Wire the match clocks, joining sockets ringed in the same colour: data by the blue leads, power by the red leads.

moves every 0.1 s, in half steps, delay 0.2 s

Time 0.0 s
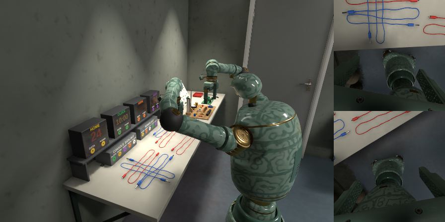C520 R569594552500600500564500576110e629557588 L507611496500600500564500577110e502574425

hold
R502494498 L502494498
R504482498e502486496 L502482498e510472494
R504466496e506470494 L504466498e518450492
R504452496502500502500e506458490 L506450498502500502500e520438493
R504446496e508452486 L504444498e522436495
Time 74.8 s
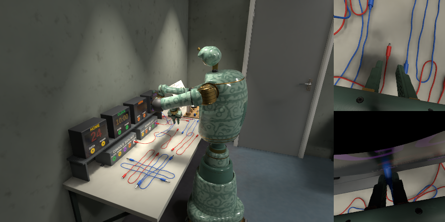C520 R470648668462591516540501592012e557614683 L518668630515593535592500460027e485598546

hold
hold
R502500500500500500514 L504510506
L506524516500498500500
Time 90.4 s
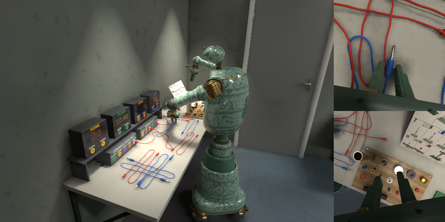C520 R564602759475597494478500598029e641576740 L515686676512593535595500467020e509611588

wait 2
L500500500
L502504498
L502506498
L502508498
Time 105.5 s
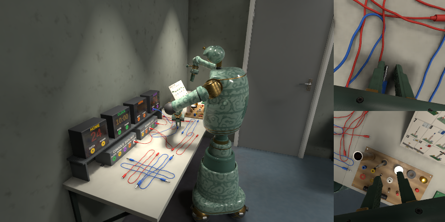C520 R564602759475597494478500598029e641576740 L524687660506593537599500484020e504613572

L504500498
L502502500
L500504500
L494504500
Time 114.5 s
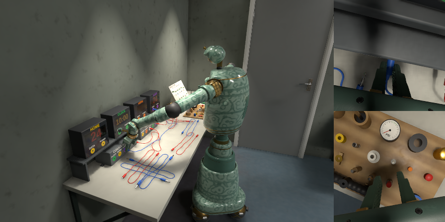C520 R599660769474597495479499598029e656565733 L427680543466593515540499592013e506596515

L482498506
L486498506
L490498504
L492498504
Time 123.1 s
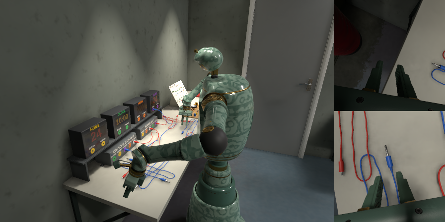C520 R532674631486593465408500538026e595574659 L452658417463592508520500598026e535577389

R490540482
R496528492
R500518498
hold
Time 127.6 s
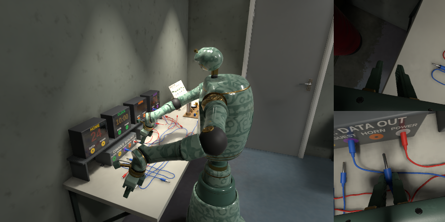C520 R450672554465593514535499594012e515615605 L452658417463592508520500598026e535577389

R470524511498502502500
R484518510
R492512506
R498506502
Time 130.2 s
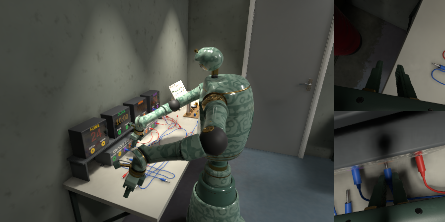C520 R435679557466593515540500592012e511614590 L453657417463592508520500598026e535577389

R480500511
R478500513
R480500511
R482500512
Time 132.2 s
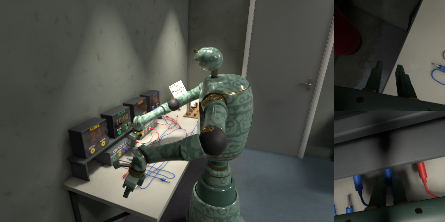C520 R432678558466593515540500592013e510612589 L452658417463592508520500598026e535577389

R502492498
R508484496
R514474496
R526460501500502500500
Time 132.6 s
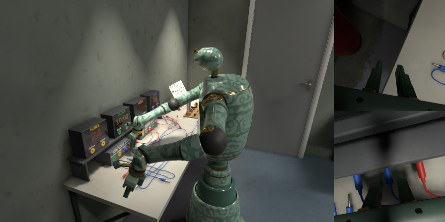C520 R433678558466593515540500592026e510612590 L452658417463592508520500598026e535577389

R540454509500506500500
R555456523500510500500
R569462540500514500500
R579470554502518500500e530500583
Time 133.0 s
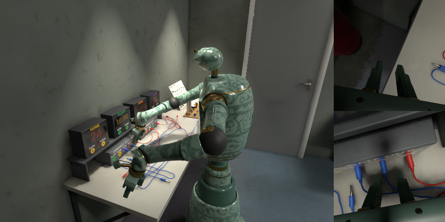C520 R439669559466593516543500590026e511612597 L452658417463592508520500598026e535577389

R584474562502520500500e534496583
R586476566500520500500e540494581
R588476568500520498500
R586480570502522498500
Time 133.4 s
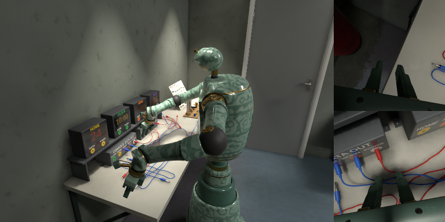C520 R454663569467592520552500585026e517612614 L452658417463592508520500598026e535577389

R580482572502522500500
R572486580502522500500
R566490588502524498500
R557496598502526498500
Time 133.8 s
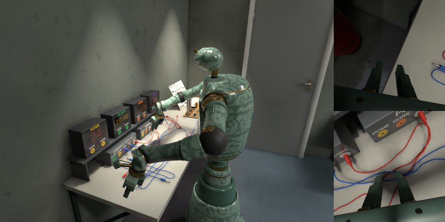C520 R473658585470592525566501575026e527610631 L452658417463592508520500598026e535577389

R551498601500526498500
R547500603500524500500
R547500601502524500500
R547500601502524500500
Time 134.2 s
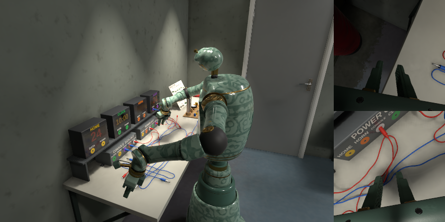C520 R485657606475592531578501562026e541605645 L452658417463592508520500598026e535577389

R545500601502524500500
R545500601502524500500
R545500601502524500500
R545498601502524500500
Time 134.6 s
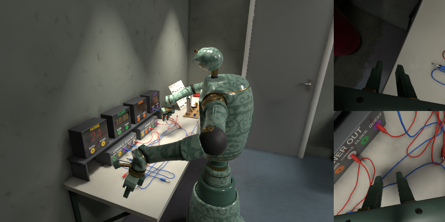C520 R494658628480591535588500547026e558599655 L452658417463592508520500598026e535577389

R547500601502524498500
R545500601502524500500
R545502601502524500500
R543506601502524500500
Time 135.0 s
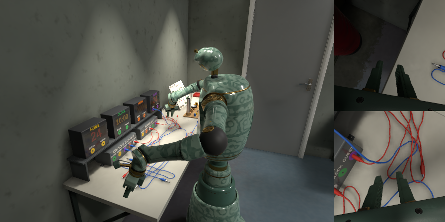C520 R503658647486591539594500533026e572591659 L452658417463592508520500598026e535577389

R539512601502522500500
R537516601502522500500
R535518601502524500500
R533520601502524500500
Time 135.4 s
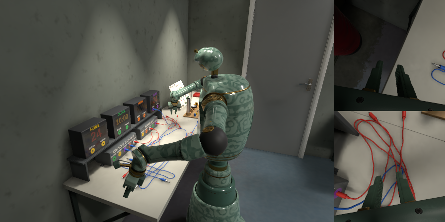C520 R513660672494591542599500514026e582585661 L453658417463592508520500598026e535577389

R531522599502522500500
R530520589502520500500
R526516575502516500500
R519512553502512500500
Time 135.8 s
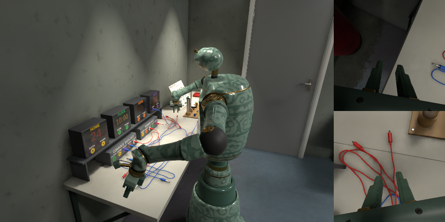C520 R520664694501590543600500497026e584584661 L452658417463592508520500598026e535577389

R511508532502508500500
R506502514
R502500504
hold
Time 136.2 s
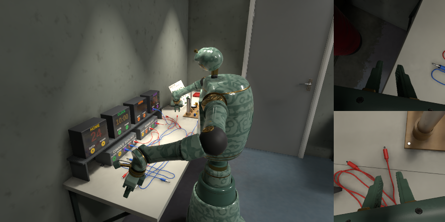C520 R523667704505590544599500488026e582585660 L452658417463592508520500598026e535577389

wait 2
R502506508
R501516520
R503530536
R503540550
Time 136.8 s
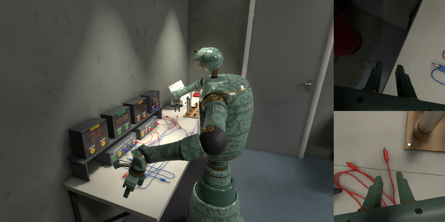C520 R523667705505590544599500489026e582586660 L452658417463592508520500598026e535577389

R503546554
R503548550500500500500e456536493
R503546536
R499540524500500500500
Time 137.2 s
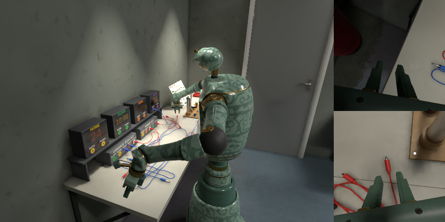C520 R523675715505590544599500488026e577592659 L452658417463592508520500598026e535577389

R500532510
R500520502
hold
hold
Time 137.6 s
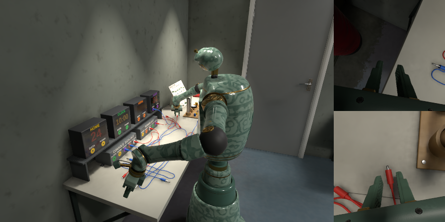C520 R523684720505590543599500488026e569599657 L452658417463592508520500598026e535577389

hold
R500506500
R500512502
R500510500
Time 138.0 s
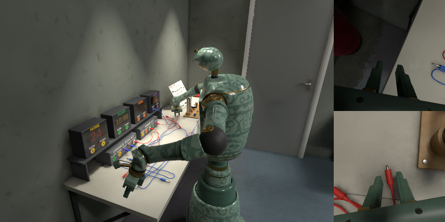C520 R524685720505590543599500488026e569599657 L452658417463592508520500598026e535577389

R500502500500500500474
hold
hold
hold
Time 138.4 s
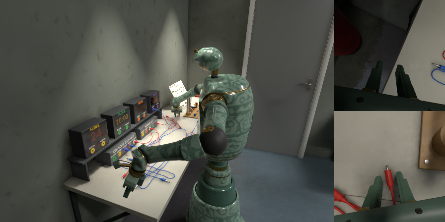C520 R523687721505590543599500488014e568600656 L452658417463592508520500598026e535577389

hold
R500494500
R500484500
R496470498500496500500
R492458492500492500500
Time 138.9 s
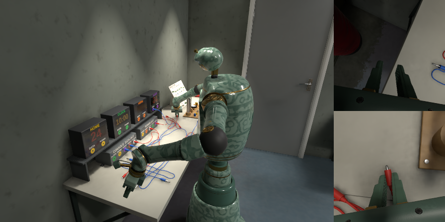C520 R523687720505590543599500488011e568600656 L452658417463592508520500598026e535577389

R482448482500482500500
R471442473500470500500
R457440463498458500500
R447440453498450500500
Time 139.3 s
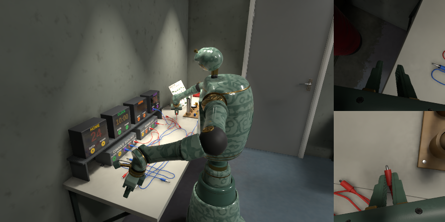C520 R521678718502590544600500496011e573595659 L452658417463592508520500598026e535577389

R445442449498446500500
R445444447500444502500
R449446445498444502500
R454446443498444500500
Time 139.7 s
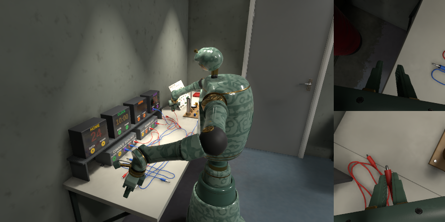C520 R511666709487590542595499530011e579587660 L452658417463592508520500598026e535577389

R456446441498442500500
R458448441500444500500
R455450447500446500500
R453458453498452500500
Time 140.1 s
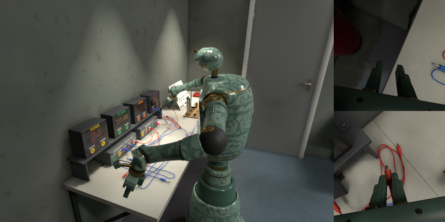C520 R501654697471590533574500567011e584582661 L452658417463592508520500598026e535577389

R451472467498462500500
R452488483498472500500
R456504499500484502500
R466516507
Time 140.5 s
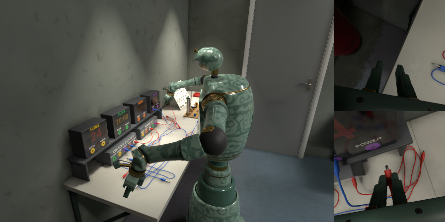C520 R491645687462590521547500588011e582582661 L453658417463592508520500598026e535577389

R480516507
R490512506500500500500
hold
hold
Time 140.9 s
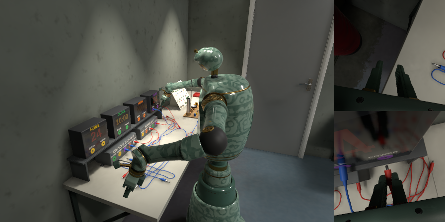C520 R483647687460590518540500592011e575586660 L452658417463592508520500598026e535577389

R500500500
hold
hold
R498498502
R496498504
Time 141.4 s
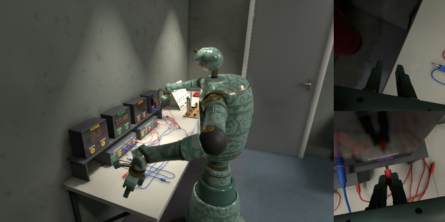C520 R483648687460590518540500592011e574587660 L452658417463592508520500598026e535577389

R494498504
R492498504
R492498504
R492500504
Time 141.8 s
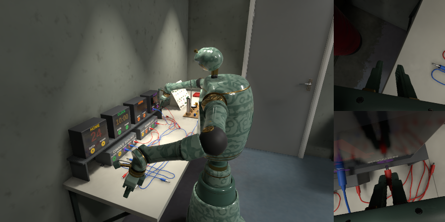C520 R482648688460590518540500592011e573587660 L452658417463592508520500598026e535577389

R492500504
R490498504e488496500
R490498504
R488498506
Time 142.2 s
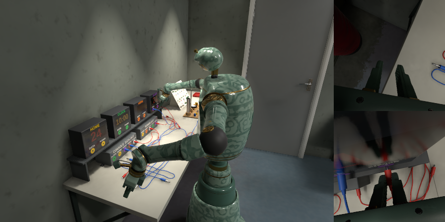C520 R480648689460590518540500592011e571588660 L452658417463592508520500598026e535577389

R486500508
R486500510
R484500510
R480500511
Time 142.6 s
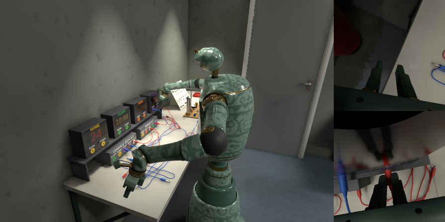C520 R479648689461590517540500592011e569588660 L453657417463592508520500598026e535577389

R480500511
R480500511
R478500513
R474500515
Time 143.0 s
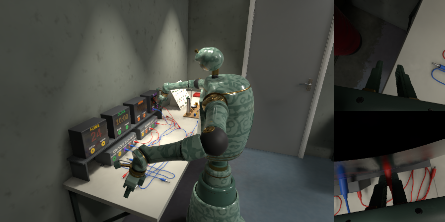C520 R478648689461591517540500592011e567589659 L453657417462592508520500598026e535577389

R478500513
R482500512
R494506504500500500500
hold
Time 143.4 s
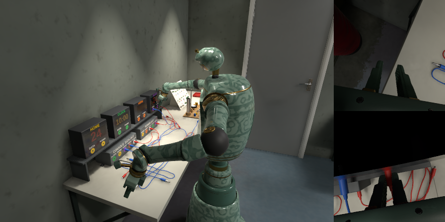C520 R478648689463591516540500592011e566589659 L453657417462592508520500598026e535577389

hold
hold
hold
hold
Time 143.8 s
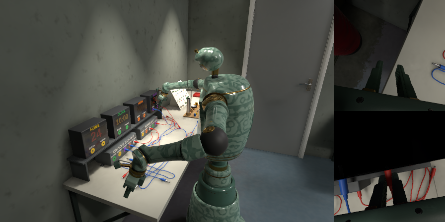C520 R478648689463592516540500592011e566589659 L453657417462592508520500598026e535577389

R496504502
R500504500
R502502498
R504502498
hold
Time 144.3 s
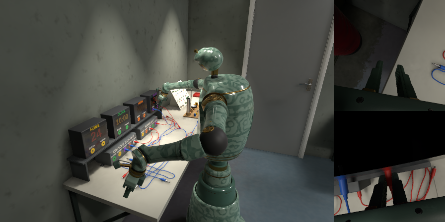C520 R478648689462591516540500592011e567589659 L453658417463592508520500598026e535577388

hold
R498504500500500500515
R494504502
R494502504
R498496500
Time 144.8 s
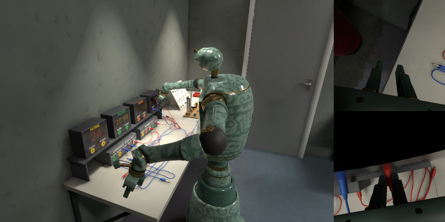C520 R478648689462591517540500592017e567589659 L452658417463592508520500598026e535577389

R508484496
R518472492
R532466489
R548470485
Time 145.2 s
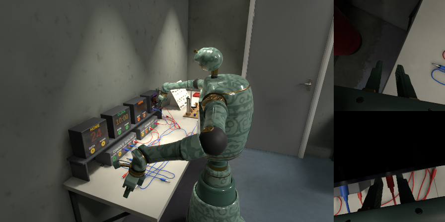C520 R477648690462591516540500592026e567588659 L452658417463592508520500598026e535577389

R569484482498502500500
R583502478498504498500
R595524477
R599538475498504498500
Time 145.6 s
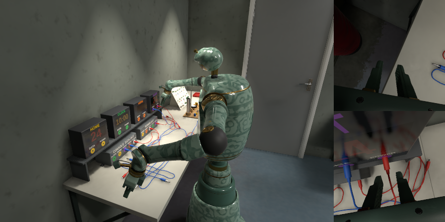C520 R487642687462591517540500591026e578583661 L452658417463592508520500598026e535577389

R599548475498504496500
R597552477496504496500
R587552480
R575546482498502498503
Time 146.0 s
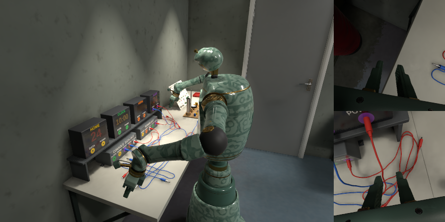C520 R508649682464592518543500590026e594574660 L453658417463592508520500598026e535577389

R554534485
R536522491e516496494
R518512494
hold
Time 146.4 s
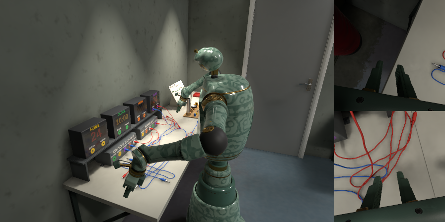C520 R523659678465592517545500589029e601567657 L453657417463592508520500598026e535577389

hold
hold
hold
hold
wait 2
